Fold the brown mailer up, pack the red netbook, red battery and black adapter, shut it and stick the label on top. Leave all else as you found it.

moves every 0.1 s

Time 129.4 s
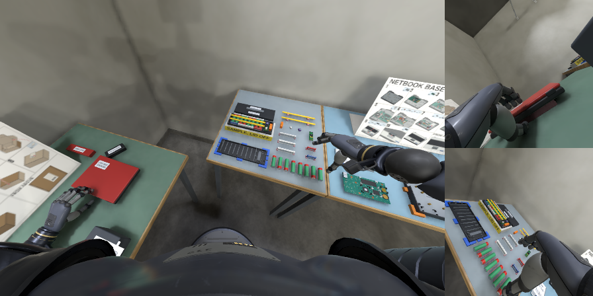C555 R590611322497598517486482597094t516492624i521600626m504602625r488603622l472602604e638550224 L364654297526557578482582446042t515480624i521423626m504423625r487422622l472420609e407619214 E500555

Lt500507500e493494494
Lt500508501e486487488
Lt500509501e483484486
Lt500509501e483484488
Lt500510501e483484490
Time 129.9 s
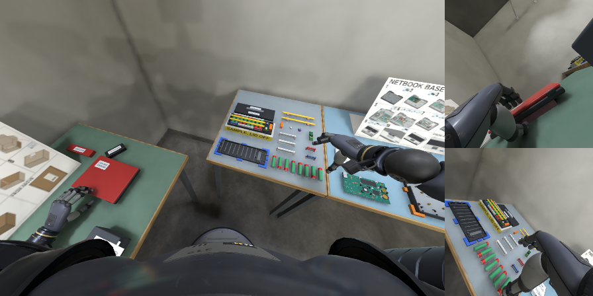C555 R590612322497598517486482597094t516492624i521600626m504602625r488603622l472602604e638550224 L363654297526557578482582446042t515480624i521423626m504423625r487422622l472420609e401613208 E500555

L500503500e484485492
Lt500511501e490491496
hold
Lt499512500
hold
Lt499513500
L500504501499500500500t499514500
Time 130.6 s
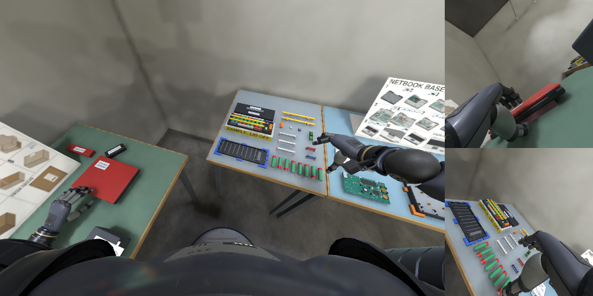C555 R590612322497598517486482597094t516492624i521600626m504602625r488603622l472602604e638550224 L363654297525557578482582446043t515481624i521423626m504423625r487422622l472420609e396609206 E500555

L501503503496500501500
L503503506493500502500e501498495
L503504508493500502500t499514501e502500497
L503504509494500501500e502502500
L503505509e503504503
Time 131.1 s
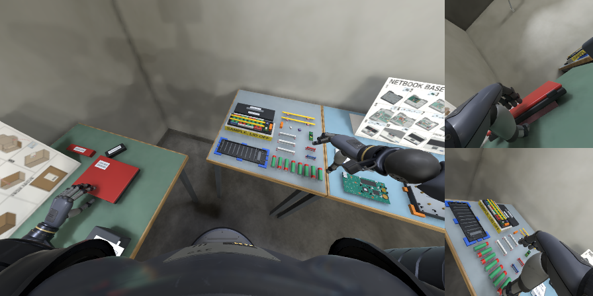C555 R590612322497598517486482597094t516492624i521600626m504602625r488603622l472602604e638550224 L364654299524564573480577440045t515483624i521423626m504423625r487422622l472420609e396608205 E500555

L503505509499500500500e505507506
L503506509e506509507
L503506509e506510508
L503506509501500499500e507510508
L503506509t499513500e506509509
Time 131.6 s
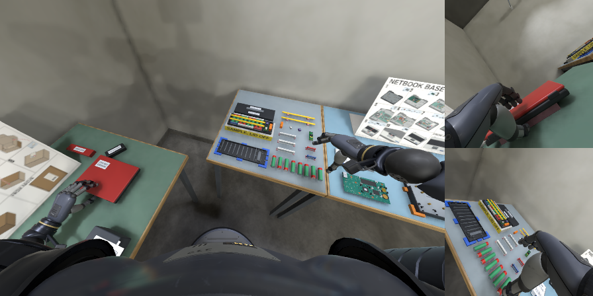C555 R590611322497598518486482597094t516492624i521600626m504602625r488603622l472602604e637550224 L365653303524565572479576439046t515484625i521423626m504423625r487422622l472420609e398611207 E500555

L503506507
hold
hold
hold
hold
Lt500506500i500506500m500505500r500505500l500505500
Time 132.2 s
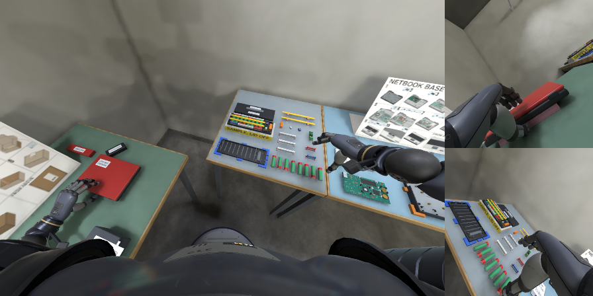C555 R590611322497598518486482597094t516492624i521600626m504602625r488603622l472602604e637550224 L366653304524564573479577439046t515484625i521423626m504423625r487422622l472420609e399612208 E500555

L500506501500499500500t500503500
Lt500502500i500507500m500505500r500505500l500505500
L501504501i500507499m500505500r500505500l500505500
Li500507499m500505500r500505500l500505500
L501503500500499500500i500506500m500505500r500505500l500505500
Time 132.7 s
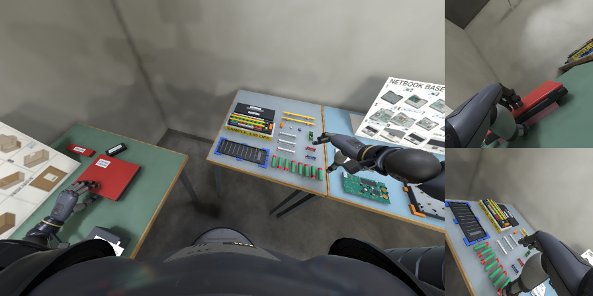C555 R590611322497598517486482597094t516492624i521600626m504602625r488603622l472602604e638550224 L366654304523564573480577439034t515481624i521433625m504431625r487430622l473429609e400612208 E500555

Li499500500m500505500r500505500l500505500
Lt500501501i500501500m500500501r500506500l500506500
L500501500t501492499i500505498m500502499r500505500l500505500
L500499500t502484497i500510497m500504498
L500496500t502478495i499513496m500507497r500504499
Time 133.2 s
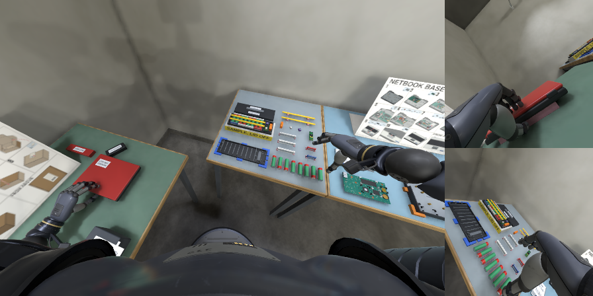C555 R590611322497598517486482597094t516492624i521600626m504602625r488603622l472602604e638550224 L366654303523564573480577439031t515480624i521435625m504433625r487436622l473436609e400612207 E500555

L500495499
L499495495t502477494i499512497m500507498r501504498l500502500
L497497490r501504499
L496499487t502478494i500512497m501507498l500503500
L495500486r500503499
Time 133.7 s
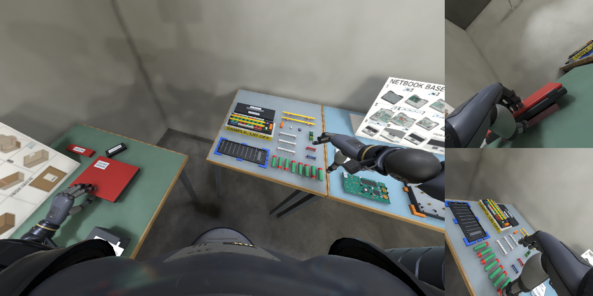C555 R590611321497598517486482597094t516492624i521600626m504602625r488603622l472602604e638550223 L365652301523564573480577439027t515478624i521436625m504435625r488438622l473438609e401611204 E500555

L496500486
L496499487
L498499492
L499499497
hold
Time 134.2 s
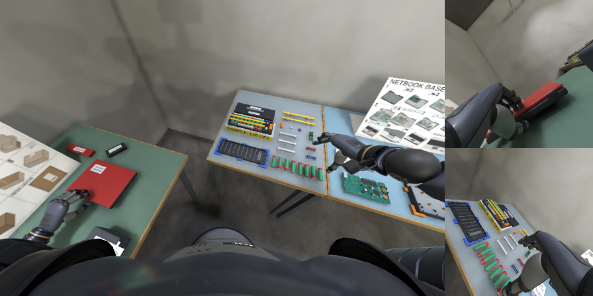C555 R590611322497598517486482597094t516492624i521600626m504602625r488603622l472602604e638550224 L364652295523564573480577439016t516471623i521442624m505438624r488440621l473440609e401610203 E500555

Lt501485496i499509498m500505500l500503500
Lt500499501i500503500m500502501
L500502501t500502501i501500500m500499500l500501500
L500504501t500504501i500498500m500497500r500499500l500497500
L501505501t500505500i500496500m500495500r500497500l500495500
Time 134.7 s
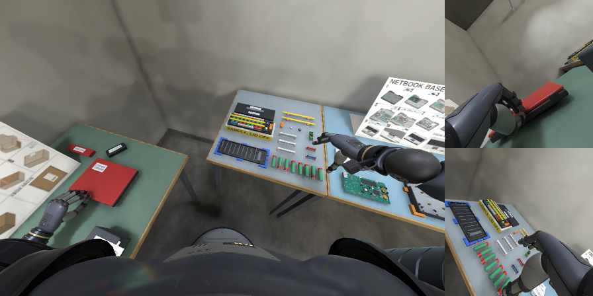C555 R590611322497598517486482597094t516492624i521600626m504602625r488603622l472602604e638550224 L363652295523564573480577439004t516462621i521445623m505441623r488441620l473441609e401610203 E500555

L501505501t500505500i500496500m500495500r500496500l500494500
L500505502t500505500i500495500m500495500r500495500l500495500
L501505502t499514502i500482501m500487501r500485501l500484500
L502504505t499514503i500479502m500488502r500488501l499485500
L502501507t499512502i500481501m500491501r500490501l500489500e498499502
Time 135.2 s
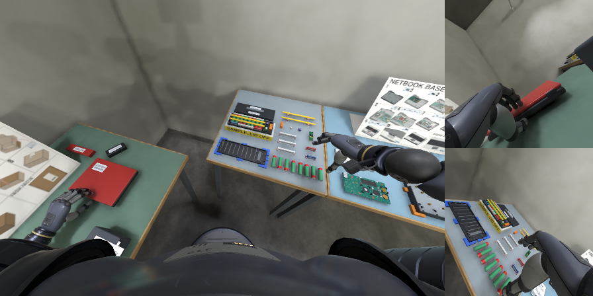C555 R590611322497598517486482597094t516492624i521600626m504602625r488603622l472602604e638550224 L364654296523564573480577439034t515476623i521427625m505427625r488427621l472424610e401611204 E500555

L502499508t500507502i500495501m500496501
L502500507t500504501i500502500
L502500505r500499500
Lt500502500
Lt500502500
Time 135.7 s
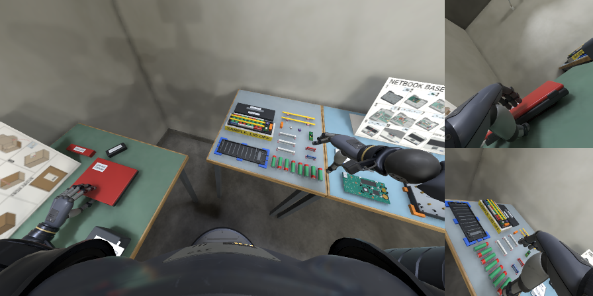C555 R590612322497598517486482597094t516492624i521600626m504602625r488603622l472602604e638550224 L365654299523565573480576439045t515483624i521423625m505423625r488422622l473421610e401611205 E500555

Lt500502500
Lt500501500i500504500m499504500r500504500l500502500
Lm499505500r500505500l500503500
Li500504500m500505500r500505500
Li500504501m500505500r500505500l500503500
Li500504501m500505500r500505500l500503500
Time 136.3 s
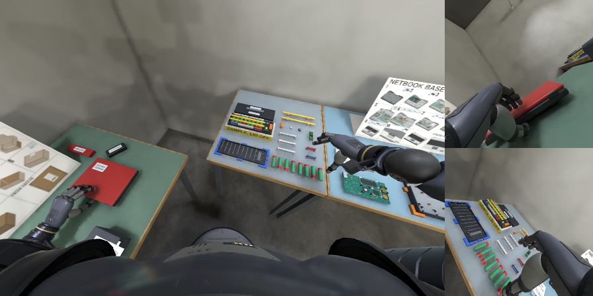C555 R590612322497598517486482597094t516492624i521600626m504602625r488603622l472602604e638550224 L365654299523565573480576439039t515483624i521428625m504429625r488428622l473424610e401611205 E500555

Li500505500m500505500r500505500l500503500
Li500507500m500505500r500505500l500504500
Li500507500m500505500r500505500l500504500
Li500507500m500501500r500505500l500504500
Lt500496500i500503499m500502499r500506500l500507500
